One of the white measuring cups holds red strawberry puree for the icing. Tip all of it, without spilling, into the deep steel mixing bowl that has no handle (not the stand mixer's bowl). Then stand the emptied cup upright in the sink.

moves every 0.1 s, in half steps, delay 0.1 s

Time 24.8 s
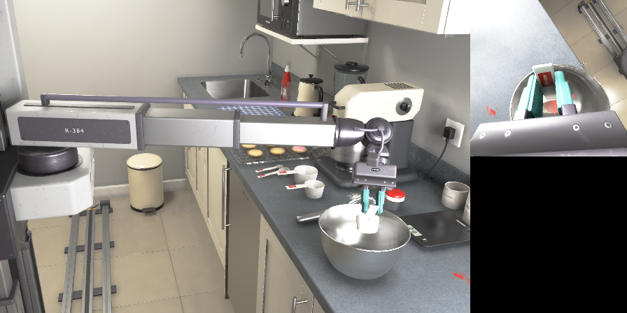C523 R582634482491583445401500516021e561593511

R496532482542500495500
R497526485542500495500
R498522486542500495500
R497518490542500492500
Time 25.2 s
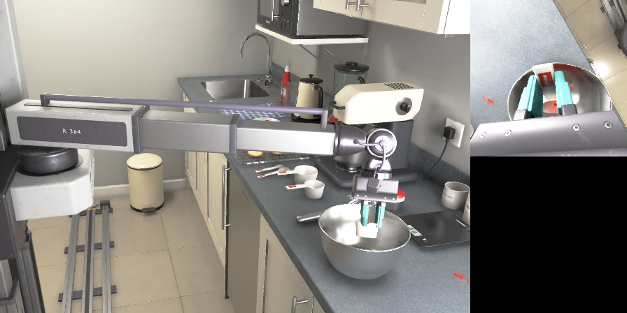C523 R581640478495595470401500516021e559593497

R498514493542500492500
R496508499542500492500
R493502502541502493500
R486498512541506493500
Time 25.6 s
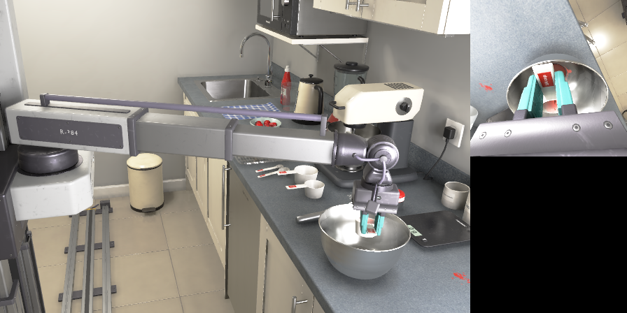C523 R580642477500600498401500516021e556593485

R477492523539510492500
R462488539537516491500
R448486554533522490500
R433486570527528491500
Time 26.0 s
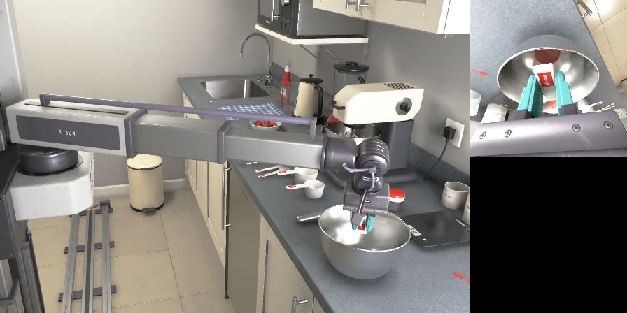C523 R576641481505598521403501523021e549593477

R425488581523532493500
R418488586521534493500
R418488586518536493500
R418488586515536491500
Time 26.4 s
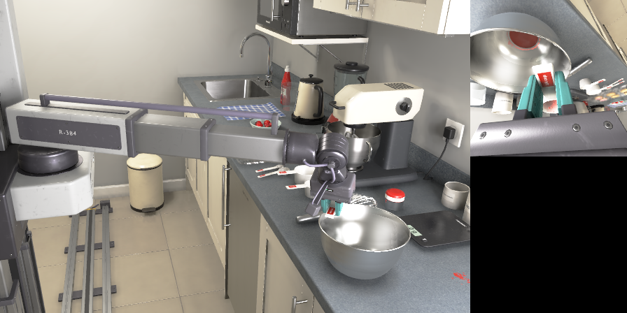C523 R560638498519592535411501545021e530593485

R418486586515536491500
R418486583513534490500
R419486582513534490500
R421486583511534489500
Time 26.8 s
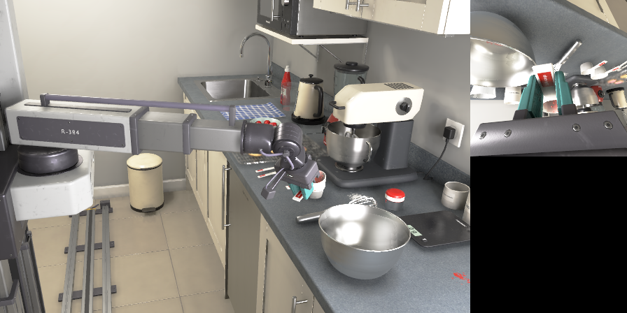C523 R544636515533587537425501566021e506593499

R419486584511536489500
R419484582511534489500
R422484578509534489500
R433486567507528491500
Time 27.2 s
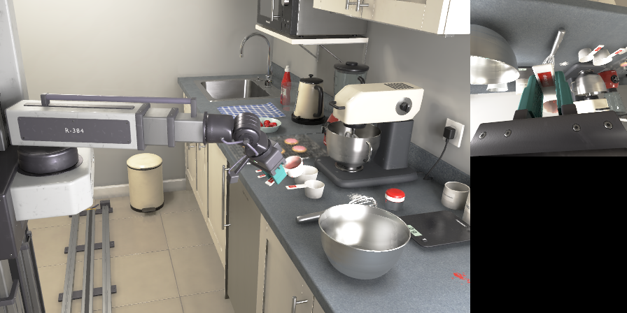C523 R531633529547582534441501580021e483593514

R447490552506522492500
R463494535505516494500
R477496520504510495500
R490496510
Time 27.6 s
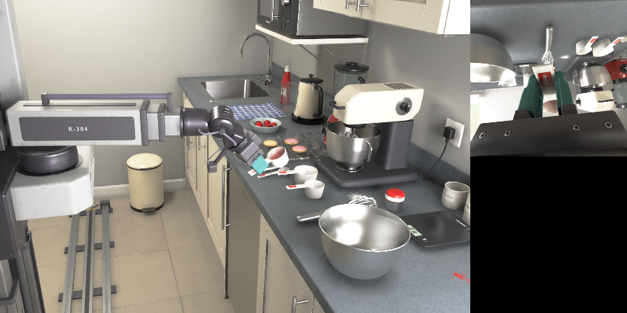C523 R519631540556578528455500589021e467593525

hold
hold
R500500500
hold
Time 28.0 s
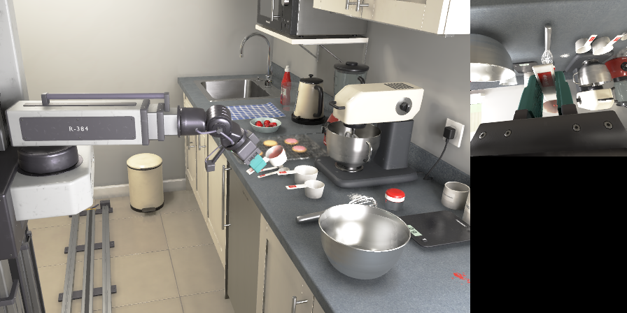C523 R518631542558577528456500590021e465593526

hold
hold
B500502500
B500505500
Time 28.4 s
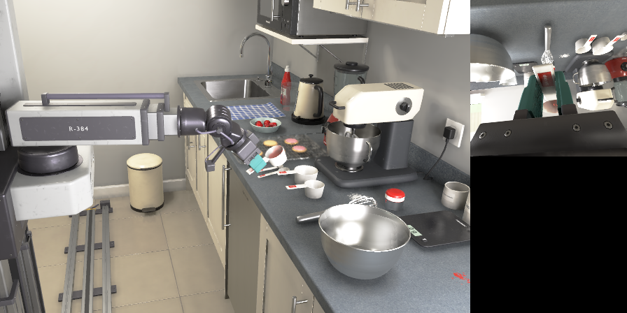C523 R518631542558577528456500590021e465593526

B500509500
B500512500
B500515500
B500519500
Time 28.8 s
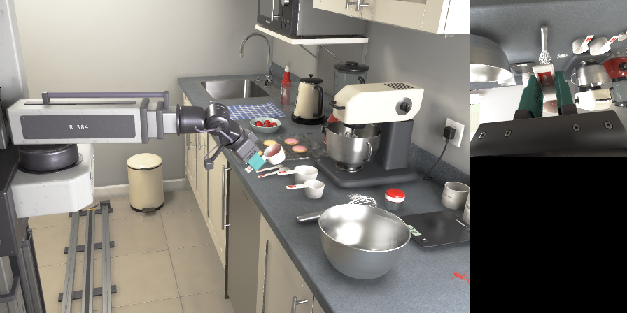C523 R517631545558577528456500590021e464593529

B500522500
B500526500
B500529500
B500532500
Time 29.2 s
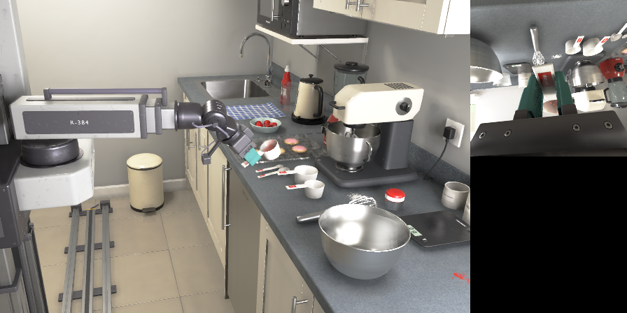C523 R515631553558577528456500590021e462593537

B500535499
B500539499
B500542500
B500544500
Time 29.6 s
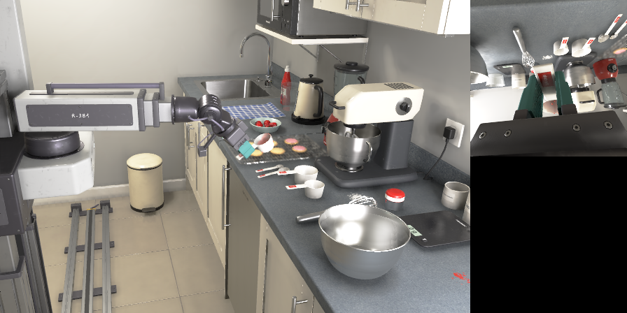C523 R510631569558577528456500590021e458593551

B500547500
B500550500
B500553500
B500555499
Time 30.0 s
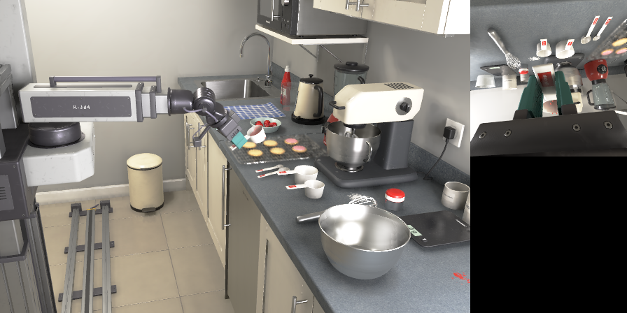C523 R505631589558577528456500590021e452593570

B500557499
B500560500
B500563500
B500565500
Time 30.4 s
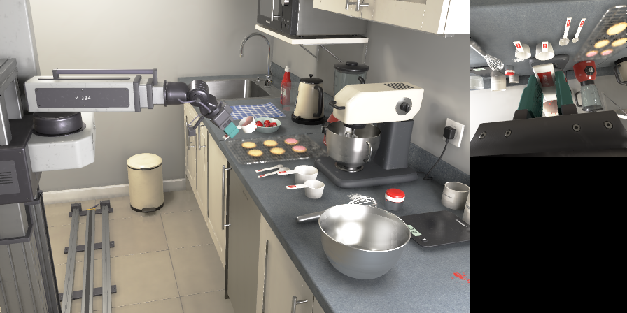C523 R498631612558577528457500590021e446593594

B499566500
B499567500
B500570499
B500572499
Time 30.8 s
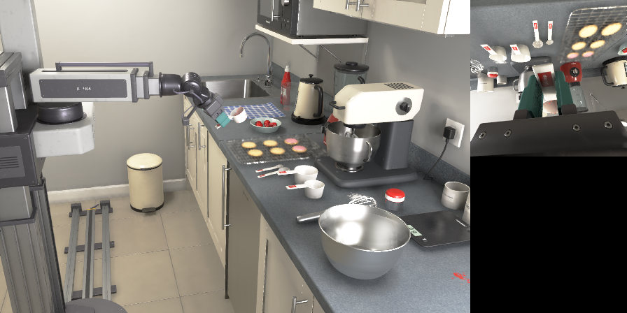C523 R491631636558577528457500590021e438593620

B500574499
B500575500
B499575500
B499576500
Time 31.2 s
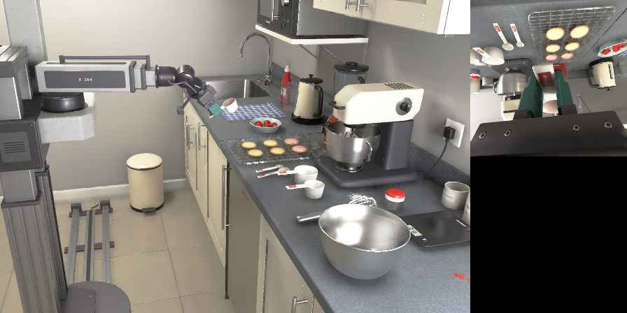C523 R483631666558577528457500590021e430593650

B500578499
B500579499
B499579500
B499578500
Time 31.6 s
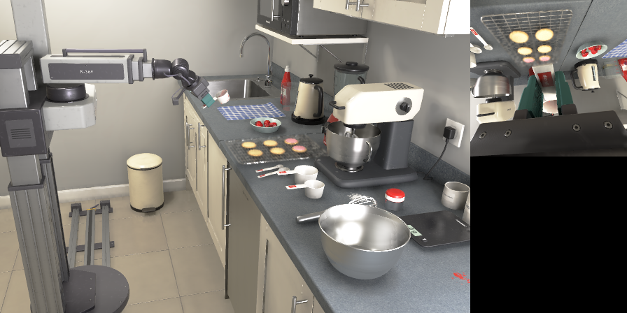C523 R474631701558577527457500590021e421593681

B500579500
B500580499
B499579499
B499578499
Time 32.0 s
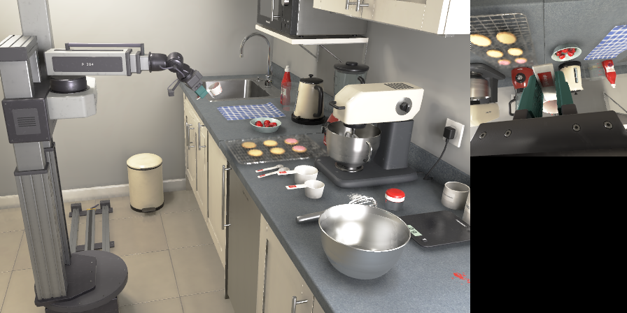C523 R465631733558577527457500590021e412593713

B500578500
B500578500
B499578500
B499576500
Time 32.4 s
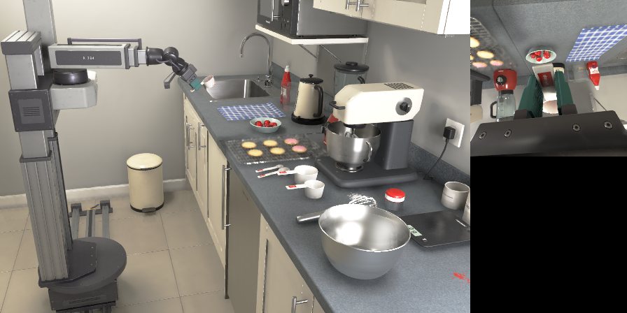C523 R457631761558577527457500590021e404593745

B499575499
B499574499
B499573500
B499571500
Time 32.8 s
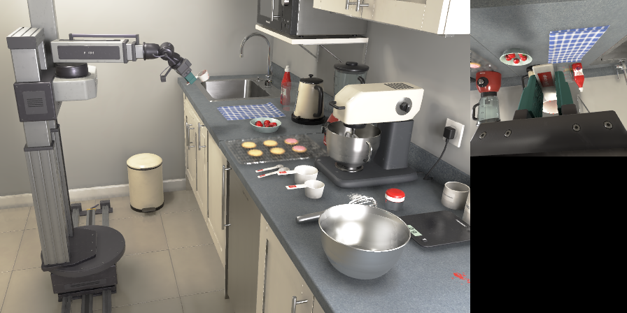C523 R447631795558577527457500590021e395593776

B500569500
B500568499
B499567499
B499564500
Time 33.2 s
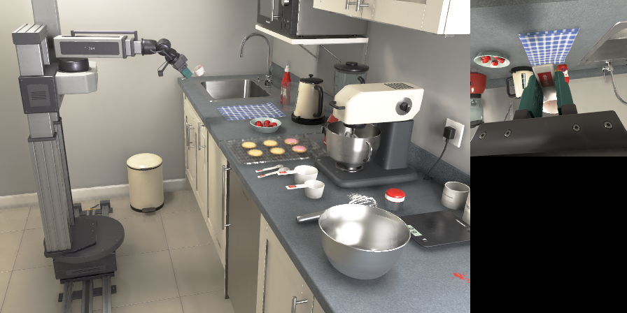C523 R439631823558577527457500590021e387593804

B499562500
B499560500
B500558499
B500555500
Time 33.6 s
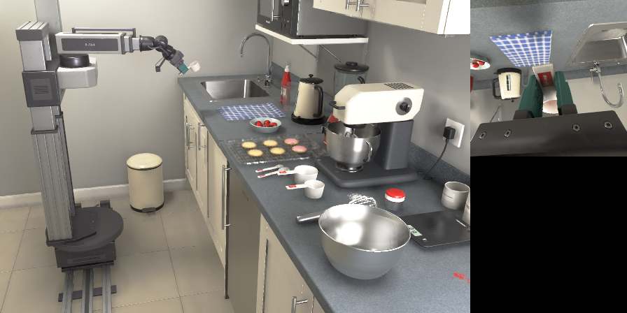C523 R432631848558577527457500590021e380593830

B499552500
B499549500
B499547499
B499544500
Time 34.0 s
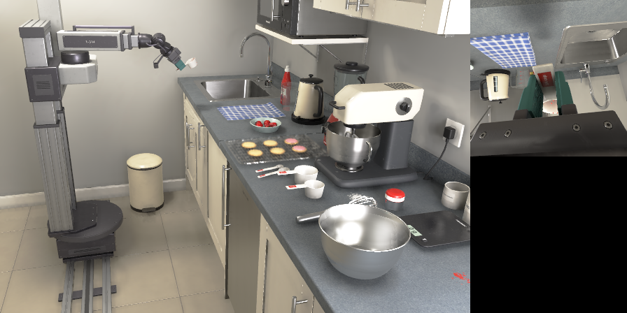C523 R426631869558577527457500591021e374593851

B500541500
B500538500
B499535499
B499532500
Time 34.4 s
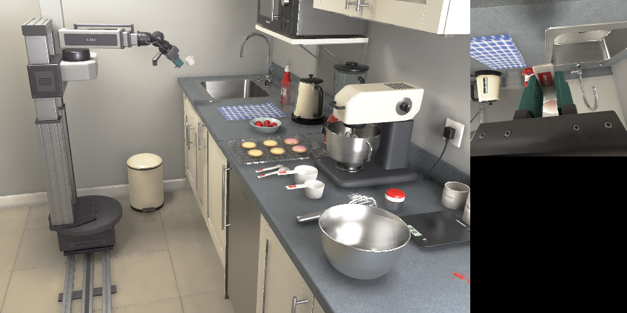C523 R422631885558577527458500591021e369593868

B500529500
B500525500
B500521500
B500518500
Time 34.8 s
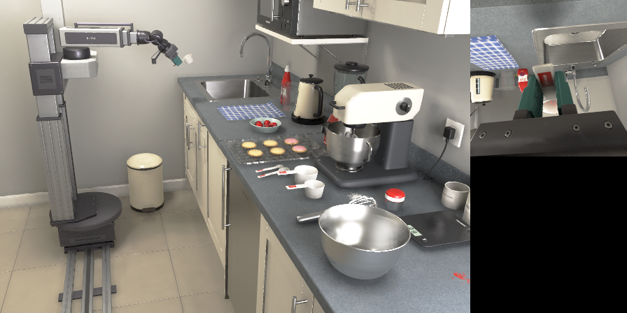C523 R419631896558577527458500591021e366593880

B499515500
B499511500
B500508500
hold
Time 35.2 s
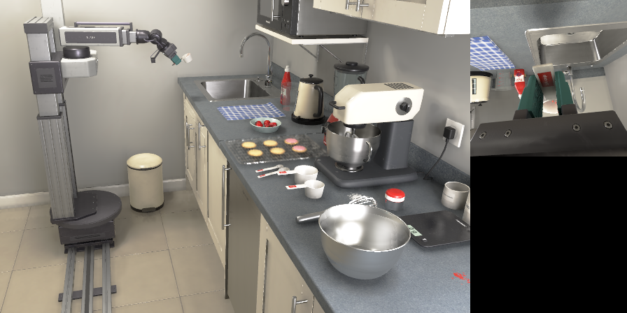C523 R417631902558577527458500591021e364593886

hold
hold
hold
hold
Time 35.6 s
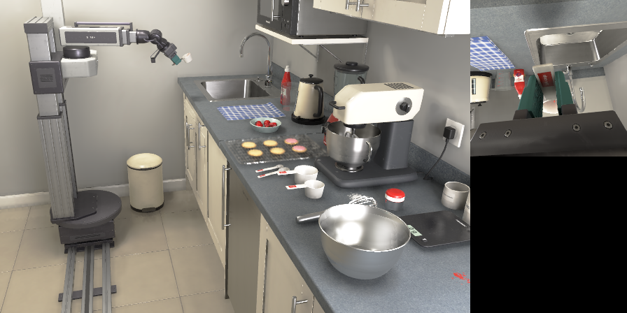C523 R417631902558577527458500591021e364593887

R502500507500504500500
R506500515500508500500
R514500531500516500500
R521500544500524500500
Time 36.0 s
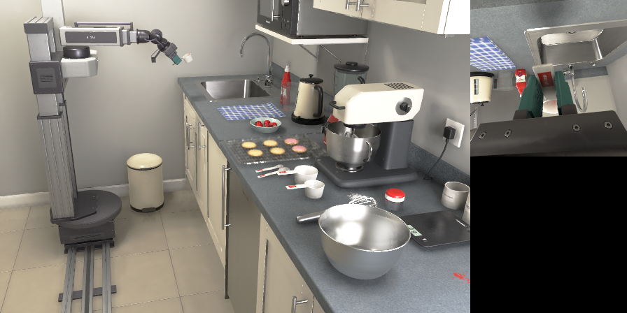C523 R417631903559577526460500592021e364593888

R533500556500532500500
R541500562500536500500
R549504564500538503500
R553508562499538507500
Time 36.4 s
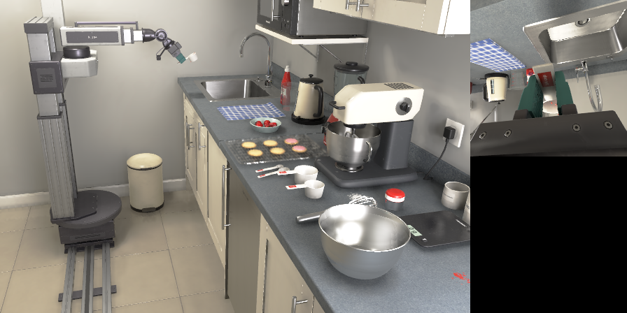C523 R424631915563577511482500598021e368593901

R556514558499536514500
R558518555501534518500
R562520553501532521500
R565520553503532522500
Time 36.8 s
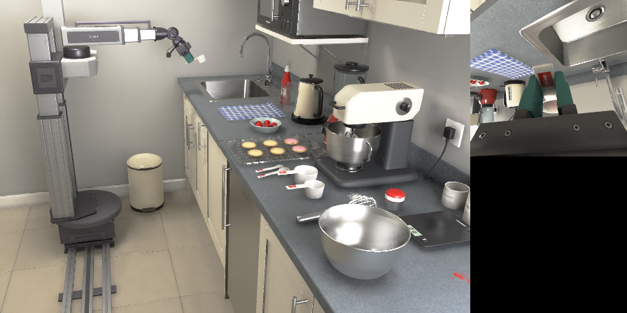C523 R434633925557582498504500600021e383593917

R572520554503532522500
R578518553504532521500
R584516552507532521500
R586514552507532521500
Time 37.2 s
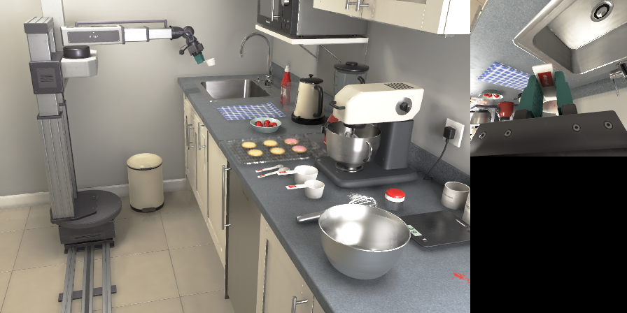C523 R450637937541590488528500596021e404593931

R592514551508532519500
R595512551508530519500
R597510548509530517500
R596508546511528516500
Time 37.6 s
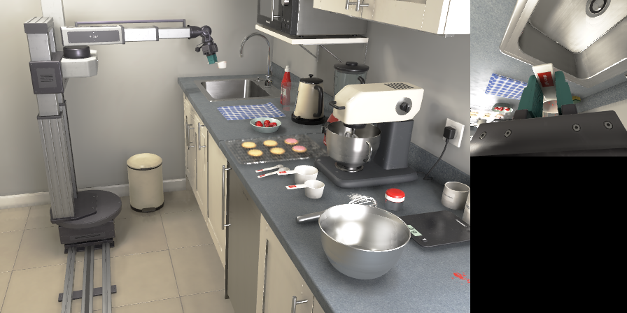C523 R468640947525596486548500588021e429593943

R583506539510524513500
R568504530507518511500
R545502520505512506500
R529502512505508504500
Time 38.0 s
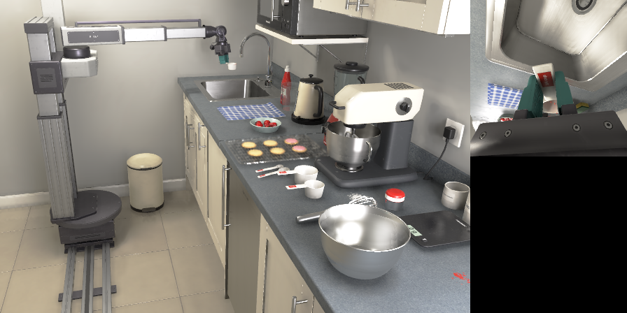C523 R484641954515598488561501579021e451593950

R512500507
hold
hold
R500500500
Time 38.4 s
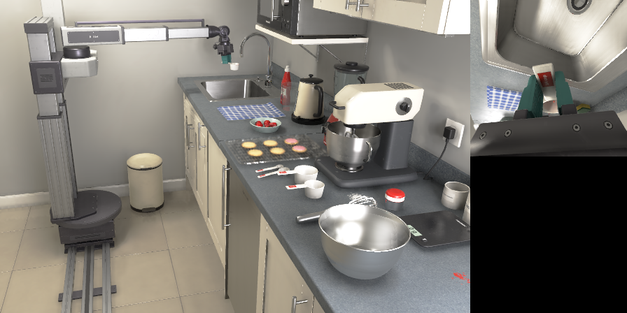C523 R486641955514599489563500578021e456593951

hold
R500502500
R500506500
R500516500e502516501
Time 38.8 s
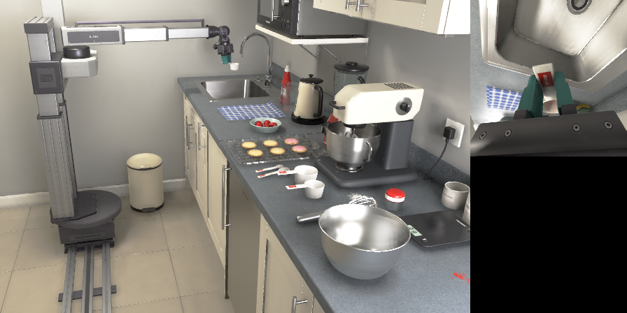C523 R486641955514598489563500578021e456593951

R500524500e502524501
R500534500e502534501
R500542500e502540501
R500550500e502546501
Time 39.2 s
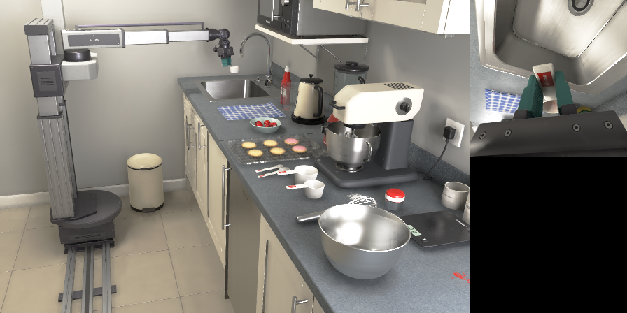C523 R486647955514598489563500578021e456598951

R500556500e503550500
R500562500e503550500
R500562500e503548500
R500562500e503548500
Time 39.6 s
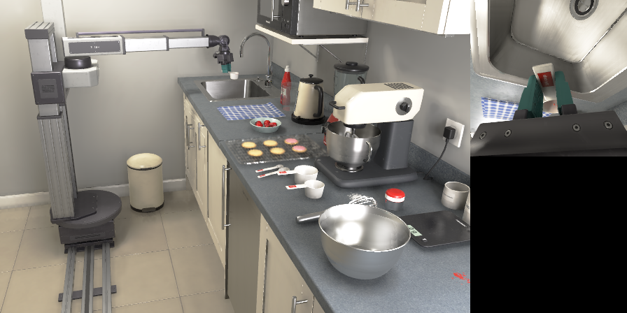C523 R486657955513599490563500578021e456607951

R500560500e502548501
R500562500e502548501
R500562500e502548501
R500562500e502550501
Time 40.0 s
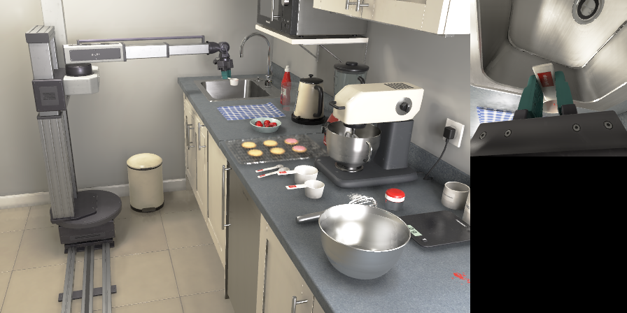C523 R486667955513599490563500578021e456617951

R500562500e502550501
R500562500e502548501
R500562500e502548501
R500562500e502548501
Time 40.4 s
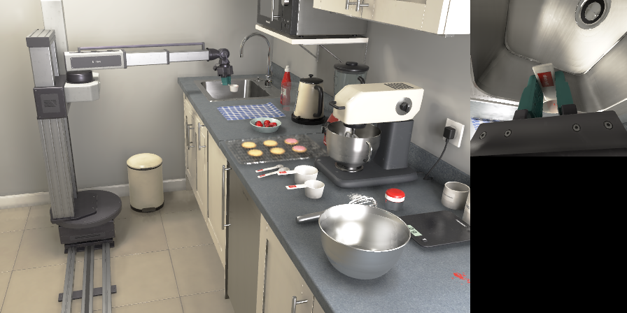C523 R486677955513599490563500578021e456627951

R500562500e502548501
R500564500e502548501
R500562500e502548501
R500562500e502548501
